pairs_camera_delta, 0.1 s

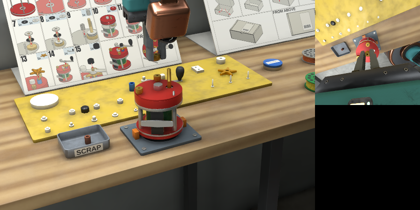R -3 -101 970, 3 89 46, 96 -16 25, 14. Base. Camera 515, -3 -89 -45

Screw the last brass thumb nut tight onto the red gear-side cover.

position x=+31 y=+38 z=-42 rotation rx=-1.4 ry=-26.6 rz=-13.8 grip=-5 | base forward=+0 left=+0 turn_left=+0.0
